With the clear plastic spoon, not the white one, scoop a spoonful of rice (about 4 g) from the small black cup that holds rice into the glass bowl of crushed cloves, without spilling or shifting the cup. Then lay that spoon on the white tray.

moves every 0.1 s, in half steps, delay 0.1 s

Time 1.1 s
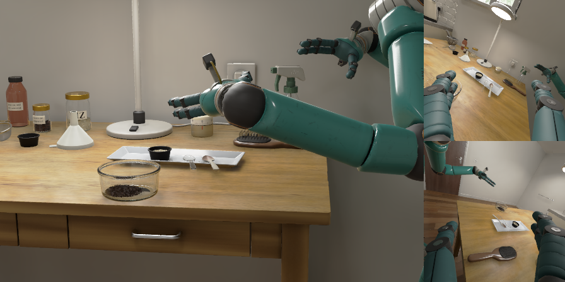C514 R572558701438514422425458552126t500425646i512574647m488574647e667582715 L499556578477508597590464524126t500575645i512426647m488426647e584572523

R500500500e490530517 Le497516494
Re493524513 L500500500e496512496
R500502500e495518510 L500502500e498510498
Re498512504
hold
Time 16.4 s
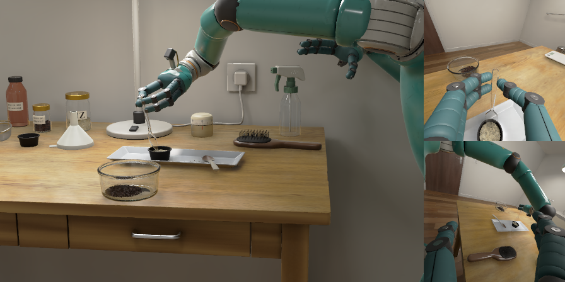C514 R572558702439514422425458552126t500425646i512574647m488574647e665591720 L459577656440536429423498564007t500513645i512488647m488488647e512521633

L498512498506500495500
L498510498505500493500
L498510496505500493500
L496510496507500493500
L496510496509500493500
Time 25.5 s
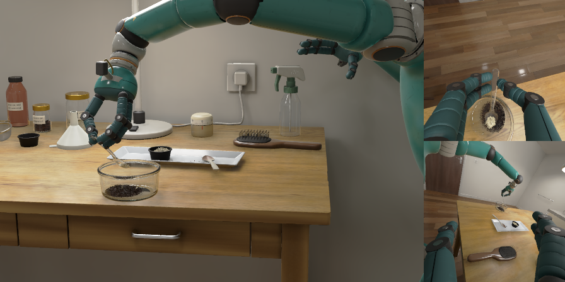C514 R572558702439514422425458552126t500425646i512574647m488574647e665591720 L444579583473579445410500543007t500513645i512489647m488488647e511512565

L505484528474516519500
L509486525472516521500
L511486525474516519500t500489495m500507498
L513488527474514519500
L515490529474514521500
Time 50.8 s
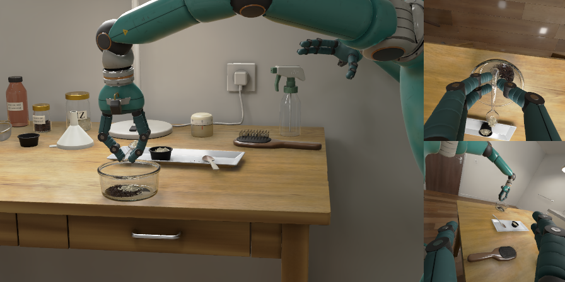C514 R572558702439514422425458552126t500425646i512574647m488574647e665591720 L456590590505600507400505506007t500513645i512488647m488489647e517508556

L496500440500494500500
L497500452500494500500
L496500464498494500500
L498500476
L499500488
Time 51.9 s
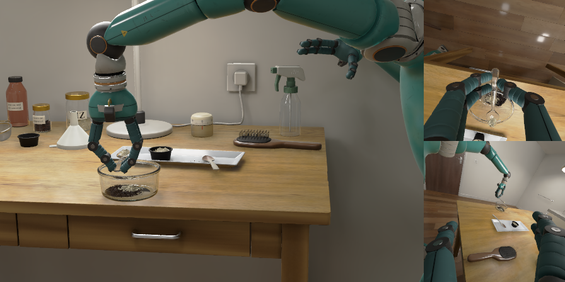C514 R572558702439514422425458552126t500425646i512574647m488574647e665591720 L454589573504600503400504501007t500513645i512488647m488489647e519506553

L483486508472518503500
L483486510470518505500
L483484512470518505500
L483484514468520505500
L484486516468520505500
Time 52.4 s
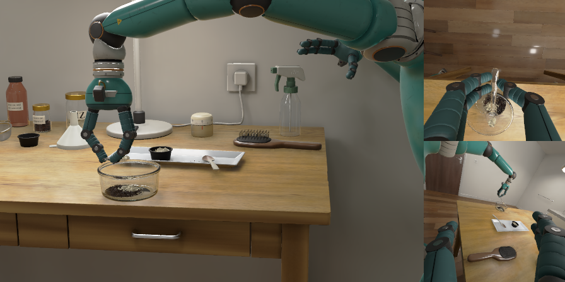C514 R572558702439514422425458552126t500425646i512574647m488574647e665591720 L449586575499598478401502516007t500513645i512488647m488489647e516508557

L484486520470520505500
L486486522471520507500
L488486519471520511500
L490486523473520513500
L492486523473520513500
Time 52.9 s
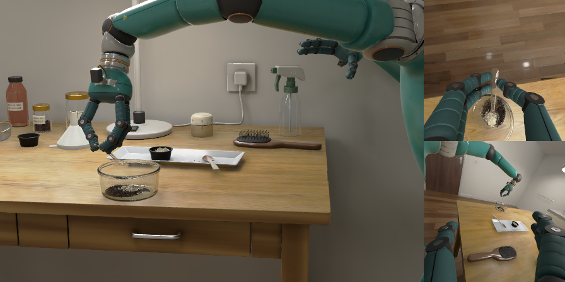C514 R572558702439514422425458552126t500425646i512574647m488574647e665591720 L445581580485587454406501534007t500513645i512488647m488489647e512511563

L495488525471522511500e492498521
L497488526471520513500e492500519
L501484528473518515500
L506488523474516517500
L509486527474516521500
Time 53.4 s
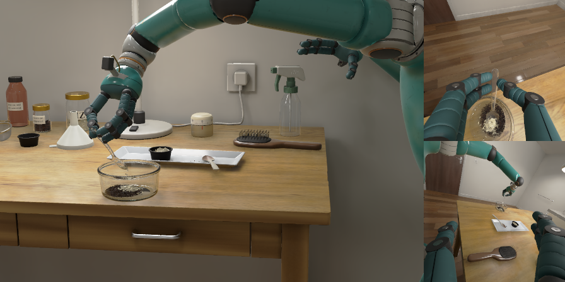C514 R572558702439514422425458552126t500425646i512574647m488574647e665591720 L444577586464570438414500551007t500513645i512488647m488489647e510512568

L511486527474514521500
L513488527474514521500
L515490529474514521500
L517492528474514521500
L517494526474514521500
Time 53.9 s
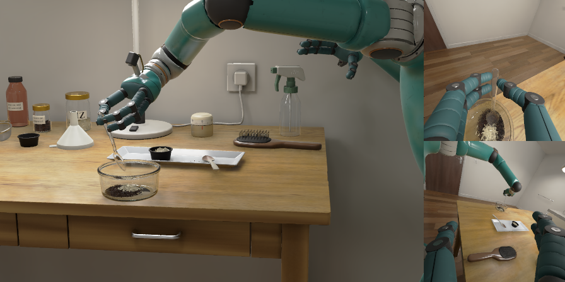C514 R572558702439514422425458552126t500425646i512574647m488574647e665591720 L447573594442544431422497563007t500513645i512488647m488489647e508515572

L517496524476514519500
L514498521479510514500
L507500511489506509500
hold
L500500500500500500500
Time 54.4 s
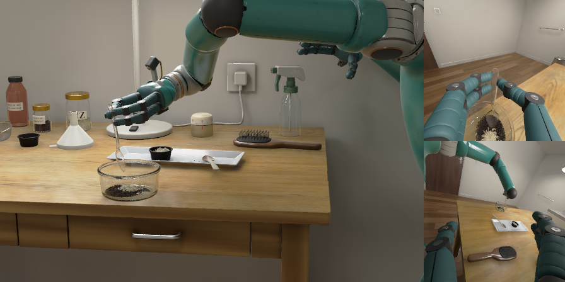C514 R572558702439514422425458552126t500425646i512574647m488574647e665591720 L450572599431523432429498571007t500513645i512488647m488489647e506519577

hold
L500496500
L498484496502500498500
L496468496504500496500
L497454510505498493500
L499450530507498491500
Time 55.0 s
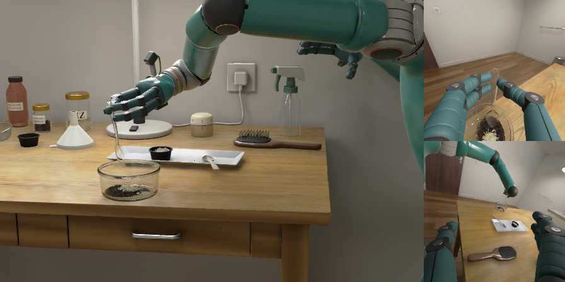C514 R572558702439514422425458552126t500425646i512574647m488574647e665591720 L450568598432526432429499571007t500513645i512488647m488489647e506517575

L504468560507498493500e492492539
L513494583506496495500e485496572
Re500500500 L516504593504496496500e487488592
L516502593502496498500e494484595
L516504593504496498500e500492597
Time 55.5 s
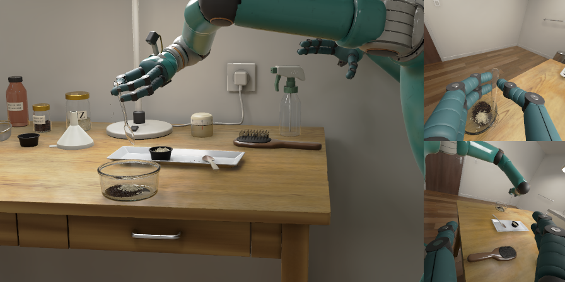C514 R572558702439514422425458552126t500425646i512574647m488574647e665591720 L452562615435534431427499568007t500513645i512488647m488489647e505514588

L516510593504496496500e504498594
L515516591504496498500e508502600
L515522591502496498500e518498599
L516530581e522504598
L515530571502498500500e525506588
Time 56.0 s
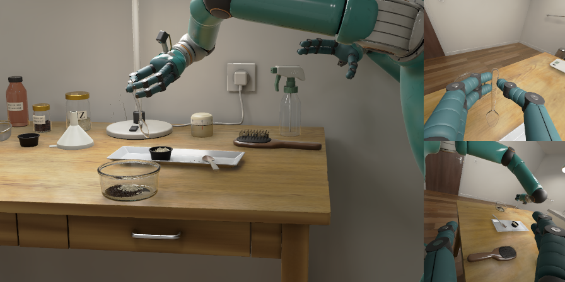C514 R572558702438514422425458552126t500425646i512574647m488574647e665591720 L457566641439536429424500565007t500513645i512488647m488489647e507513616

L510526553e521512564
L506518538
L504512522500500500500
L503510514
L501504508
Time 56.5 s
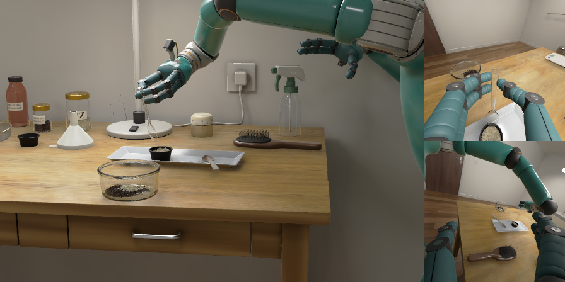C514 R572558702438514422425458552126t500425646i512574647m488574647e665591720 L460572654440537429423499564007t500513645i512488647m488489647e512516632

hold
hold
hold
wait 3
L500510500
L500518500500500498500
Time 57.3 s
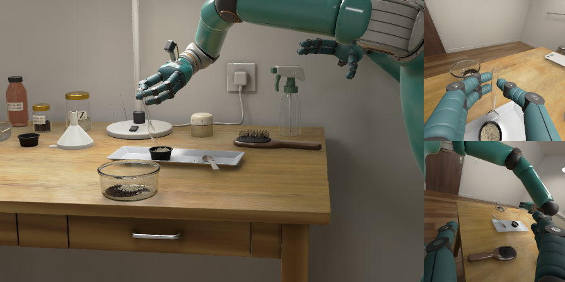C514 R572558702439514422425458552126t500425646i512574647m488574647e665591720 L460572655440537429423499564007t500513645i512488647m488489647e512517633

L500522500498500498500
L500522500498502498500
L500518498500502498500
L500514498504500498500
L498512498506500495500
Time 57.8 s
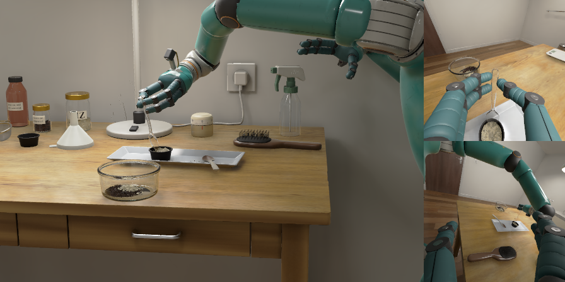C514 R572558702439514422425458552126t500425646i512574647m488574647e665591720 L460577655440537429424501565007t500513645i512488647m488489647e512520633

L498512498506500495500
L498510496505500493500
L496508496505500493500
L495508494507500493500
L495508494509500493500
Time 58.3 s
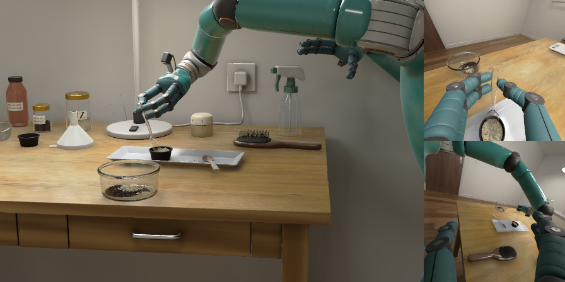C514 R572558702439514422425458552126t500425646i512574647m488574647e665591720 L459581654442543431424502565007t500513645i512488647m488489647e511520631

L495508494509500493500
L495510494507500493500
L495510494507500491500
L495508494509500491500
L495508494509500493500
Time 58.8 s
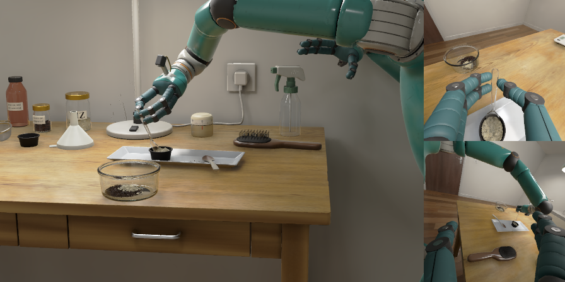C514 R572558702439514422425458552126t500425646i512574647m488574647e665591720 L458584653446554435424502565007t500513645i512488647m488489647e509519626

L493508495509500493500
L494510497509500491500
L495508494509500491500
L495508494511500491500
L495508494511500491500
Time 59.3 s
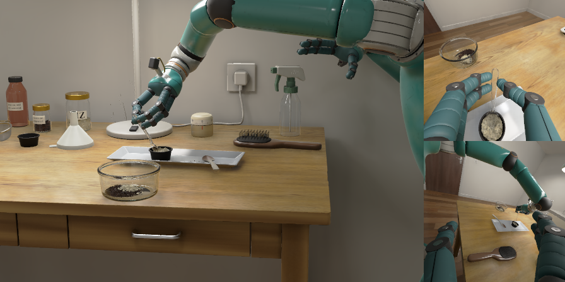C514 R572558702439514422425458552126t500425646i512574647m488574647e665591720 L457586652450562440424503565007t500513645i512488647m488489647e508519623

L495510494509500491500
L495510494509500491500
L495508494509498493500
L497508494511498493500
L497510494511498491500
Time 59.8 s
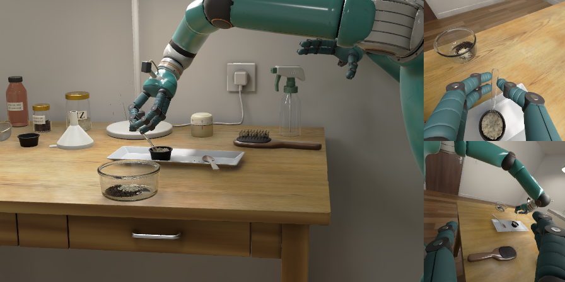C514 R572558702439514422425458552126t500425646i512574647m488574647e665591720 L456589650456572446424503565007t500513645i512488647m488489647e506518618

L497510494509496491500
L497510494509496491500
L497508494511496491500
L497508492513496491500e498492482
L497508490513496491500
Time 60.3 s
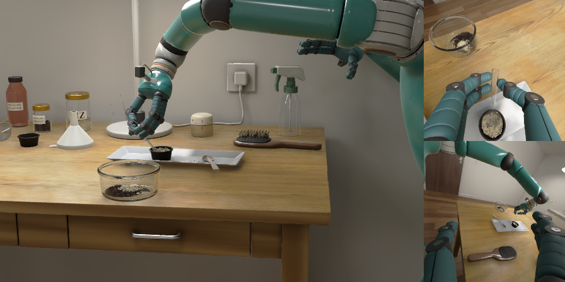C514 R572558702439514422425458552126t500425646i512574647m488574647e665591720 L455591649465580452422503563007t500513645i512488647m488489647e505519613

L499506490511494489500
L499508488511492489500
L499506490513492493500
L499504490511492493500
L501504490511492493500
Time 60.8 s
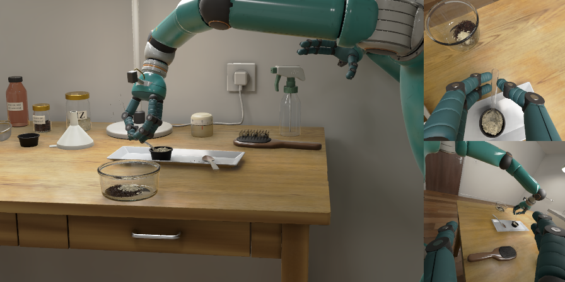C514 R572559702439514422425458552126t500425646i512574647m488574647e665591720 L455594646475588460419503558007t500513645i512488647m488489647e505518608

L501506490511492493500
L501506490511492493500
L501506490511492493500
L503506490511490493500
L503506490511490493500
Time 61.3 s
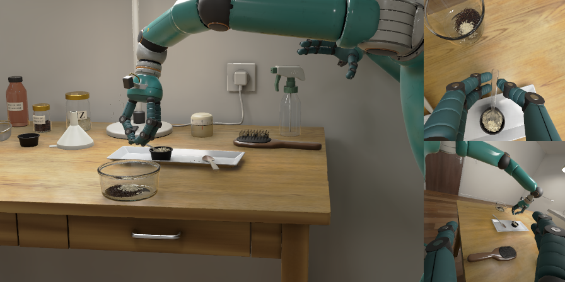C514 R572558702439514422425458552126t500425646i512574647m488574647e665591720 L455595644484594468415504552007t500513645i512488647m488489647e504518603

L505508489511490493500
L505508489512490495500
L505508489514490495500
L505508489515488492500
L507510487517486492500
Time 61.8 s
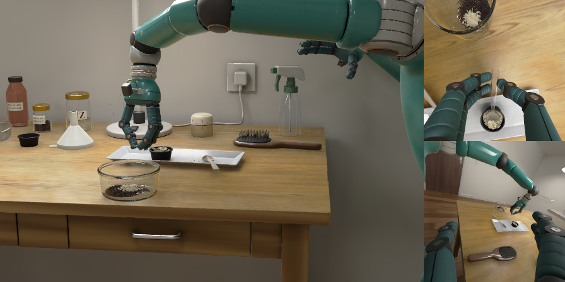C514 R572558702439514422425458552126t500425646i512574647m488574647e665591720 L457597641493597478410503544007t500513645i512488647m488489647e504518597

L507510489517488492500
L509508489517488492500
L509506491517488494500
L509506491517488494500
L507504493516490494500
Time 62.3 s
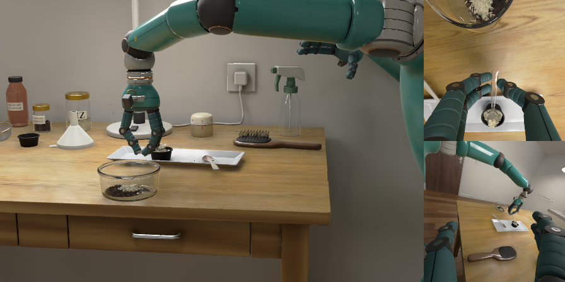C514 R572558702439514422425458552126t500425646i512574647m488574647e665591720 L459600639502600494406504533007t500513645i512488647m488489647e504518588

L504502496510494497500
hold
hold
hold
hold
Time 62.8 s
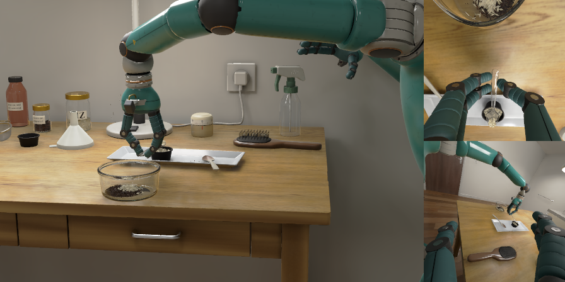C514 R572558702439514422425458552126t500425646i512574647m488574647e665591720 L460600638505600502404504529007t500513645i512488647m488489647e504518584

hold
hold
L501496490500498500500
L500490478
L496484466502496498500
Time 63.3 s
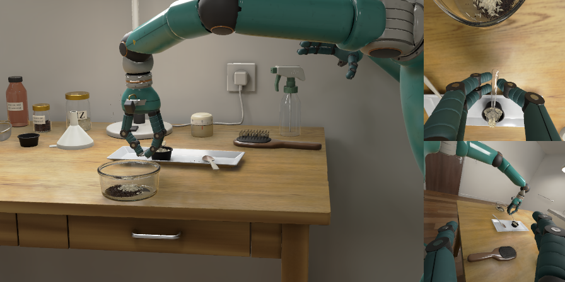C514 R572558702439514422425458552126t500425646i512574647m488574647e665591720 L460600637505600501404504528007t500513645i512488647m488489647e505518583

L496480458504494498500t500490496i500509497
L496476446504494500500
L495474436504492500500
L495476432504492500500
L495480430502492498500
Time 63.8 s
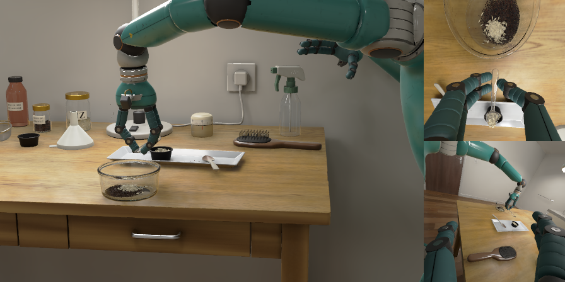C514 R572558702439514422425458552126t500425646i512574647m488574647e665591720 L459594624505600505403504523007t500513645i512488647m488489647e508514572

L494486424502490498500
L494490420500490500500
L494494418500490500500
L494496420500490500500
L494498420498490500500
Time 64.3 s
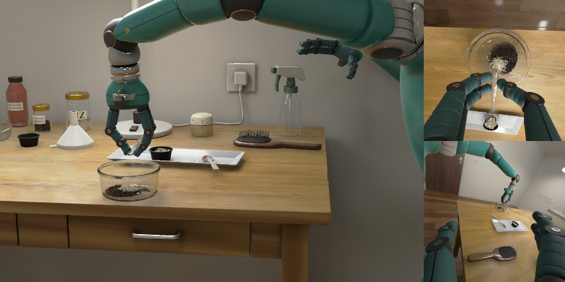C514 R572558702439514422425458552126t500425646i512574647m488574647e665591720 L457590603505600507401504514007t500513645i512488647m488489647e514510561

L494500418498490500500
L494500422498490500500
L495498428500492500500
L496500440500492500500
L497500452498494500500
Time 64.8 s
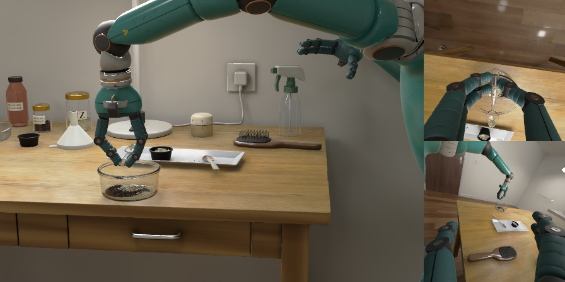C514 R572558702439514422425458552126t500425646i512574647m488574647e665591720 L455590582505600506400504505007t500513645i512488647m488489647e518507554

L496500464498496500500e507504489
L498500476
L499498490500498500500
hold
L500500500
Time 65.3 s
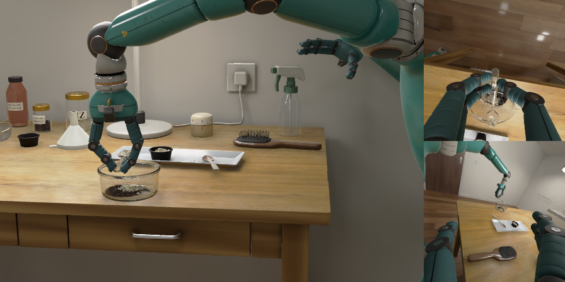C514 R572558702439514422425458552126t500425646i512574647m488574647e665591720 L454590573504600506400504501007t500513645i512488647m488489647e520507552

hold
hold
hold
L492494503490508501500
L486488503480514502500
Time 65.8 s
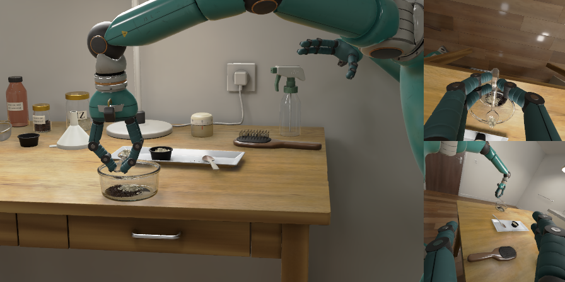C514 R572558702439514422425458552126t500425646i512574647m488574647e665591720 L454590573504600506400504501007t500513645i512488647m488489647e520507552

L483486508472518505500
L481486510470518505500
L481484512468520503500
L483484514468520503500
L484486518470520505500
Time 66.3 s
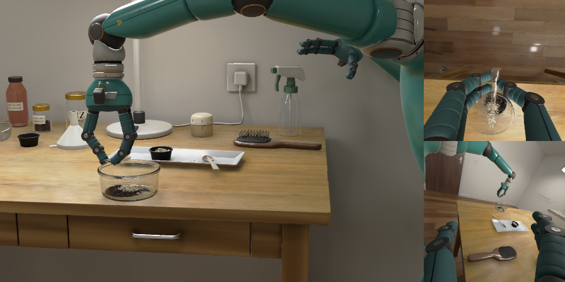C514 R572558702439514422425458552126t500425646i512574647m488574647e665591720 L450586575500598481401503517007t500513645i512488647m488489647e516508557

L486486518471518507500
L488486519471520509500
L488484521471520511500
L490484523473520511500
L492486523473522511500
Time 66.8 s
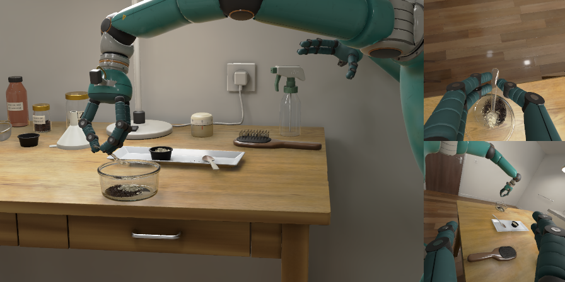C514 R572558702439514422425458552126t500425646i512574647m488574647e665591720 L446582579486589456406502534007t500513645i512488647m488489647e512510563

L495488525473520513500
L497488526471520513500
L501488528471518515500
L505486528474516519500
L509484525474516521500
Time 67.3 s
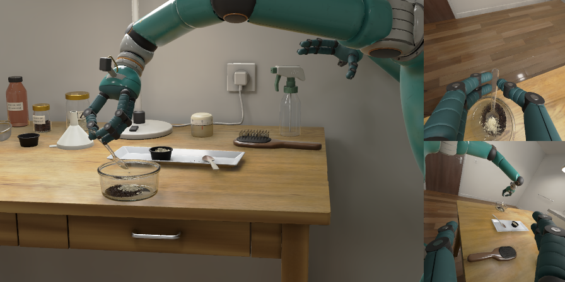C514 R572558702439514422425458552126t500425646i512574647m488574647e665591720 L444578586466571439414502551007t500513645i512488647m488489647e510511568

L511486525474516519500
L513488527474514519500
L515490529474514521500
L517492528474514521500
L517494526474514521500
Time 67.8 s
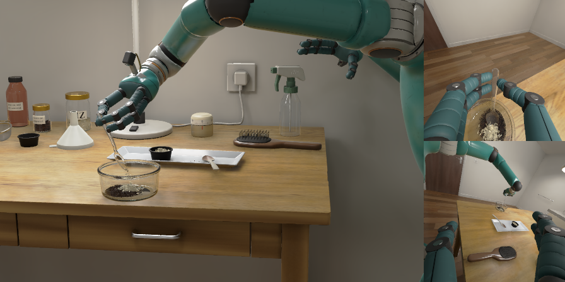C514 R572558702439514422425458552126t500425646i512574647m488574647e665591720 L447573593444546431422500563007t500513645i512488647m488489647e508514572

L515498525478512518500
L514500521482510516500
L509498511489506509500
hold
hold
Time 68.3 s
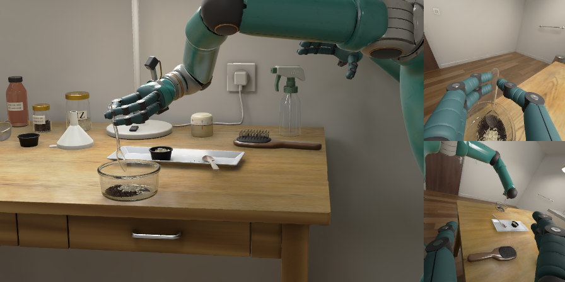C514 R572558702439514422425458552126t500425646i512574647m488574647e665591720 L450571599431524432430500571007t500513645i512488647m488489647e506518578

hold
L491486493505500493500
L484470484515500486500
L480458478522498480500
L480458480524496477500
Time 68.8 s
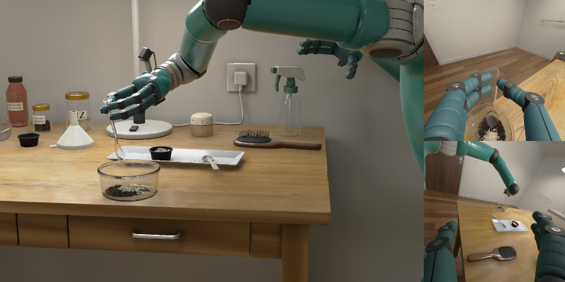C514 R572558702439514422425458552126t500425646i512574647m488574647e665591720 L448567596433533433429501571007t500513645i512488647m488489647e507515574

L487470491526494477500
L496484504528490479500
L508502515526486483500
L516514522526482483500
L521518528526480483500
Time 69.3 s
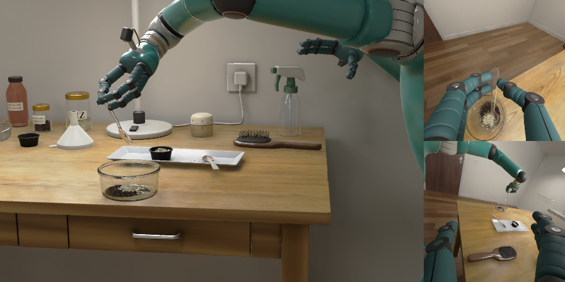C514 R572558702439514422425458552126t500425646i512574647m488574647e665591720 L448564598451563440422498562007t500513645i512488647m488489647e510510568

L521520530526480483500
L523522532526482483500
L525524532526482483500
L528526533526482483500
L530528535526482483500
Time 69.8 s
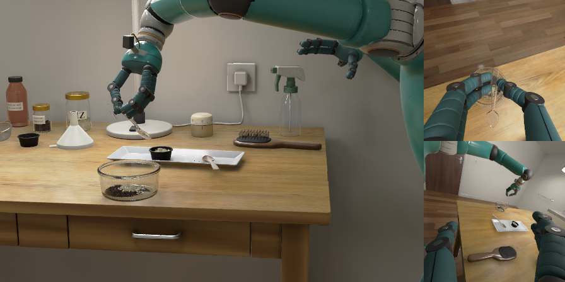C514 R572558702439514422425458552126t500425646i512574647m488574647e665591720 L455570606471582450412498548007t500513645i512488647m488489647e509510571

L532530535526480483500
L534534539527480485500
L537538542525480487500
L541542546527480487500
L544546552527482487500
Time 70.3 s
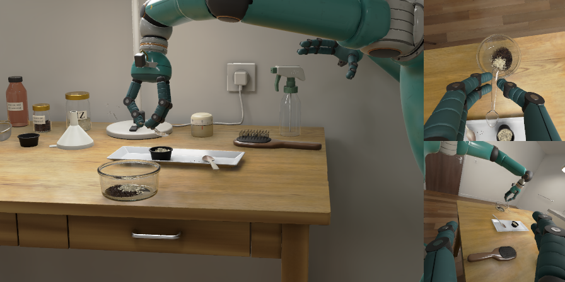C514 R572558702439514422425458552126t500425646i512574647m488574647e665591720 L466581618493595471404502529007t500513645i512488647m488489647e508512573

L548552555527480489500e498502504
L550558559525480491500
L550558559523480494500
L544554552520484496500
L535546545518488498500
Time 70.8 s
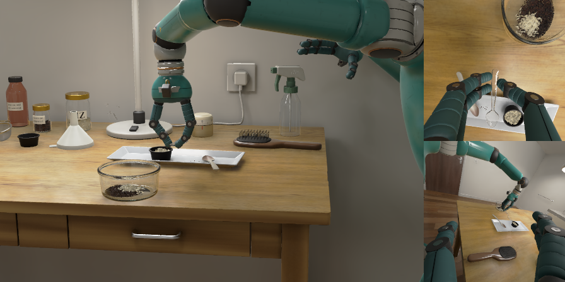C514 R572558702439514422425458552126t500425646i512574647m488574647e665591720 L479595633504599490401505513007t500513645i512488647m488489647e507514574

L523536530512492499500
L514528515506496497500
L505526506
L500526502502498500500
L500524500
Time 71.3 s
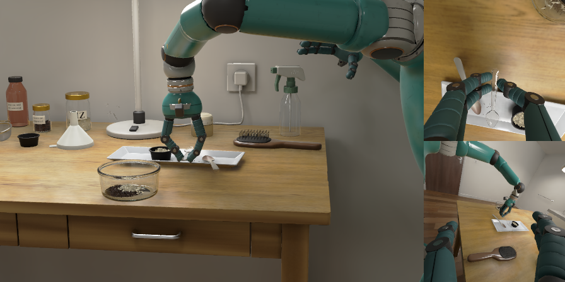C514 R572558702439514422425458552126t500425646i512574647m488574647e665591720 L484604639506600498400506508007t500513645i512488647m488489647e506517576

L500522498
L500514500
hold
hold
hold
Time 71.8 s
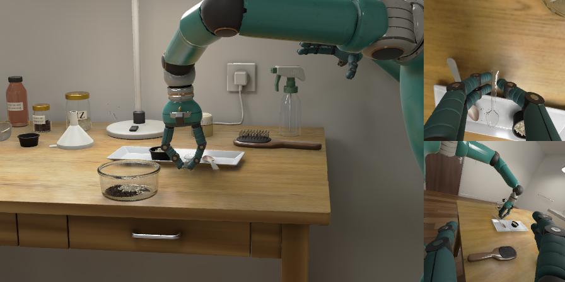C514 R572558702439514422425458552126t500425646i512574647m488574647e665591720 L484608639506600499400506507007t500513645i512488647m488489647e506518577

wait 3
Lt500493497i500507497m500506498
Lt500498499i500502499m500502499
Lt500501500i500499500m500499500
Lt500502500i500497500m500498500
Lt500503500i500496500m500497500
Lt500504500i500495500m500495500
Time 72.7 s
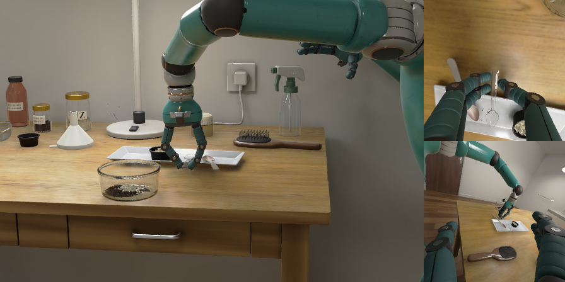C514 R572558702439514422425458552126t500425646i512574647m488574647e665591720 L484608639505600499400506507011t500515646i512487647m488487647e506518577

Lt500507500i500493500m500492500
Lt500505500
Lm500496500
hold
L500496500
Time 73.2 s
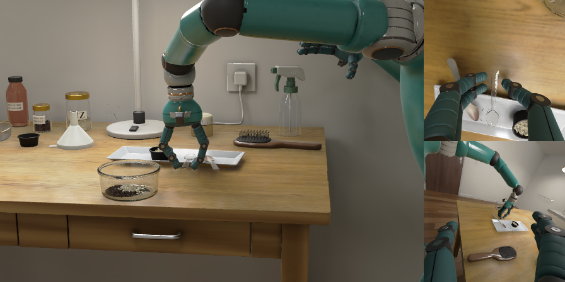C514 R572558702439514422425458552126t500425646i512574647m488574647e665591720 L484608639505600499400506507025t500522646i512479647m488479647e506518577

L500484500
L500468500
L500458500500500502500
L502458500
L502476500500500502500
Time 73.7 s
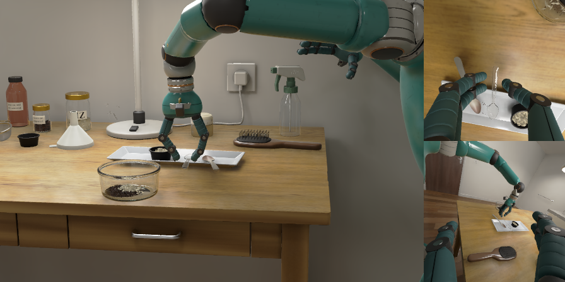C514 R572558702439514422425458552126t500425646i512574647m488574647e665591720 L484602639505600499400505507026t500522646i512479647m488479647e507516575

L500492500e501506492
Le499518492
Le498520496
Le498520496
Le499520492
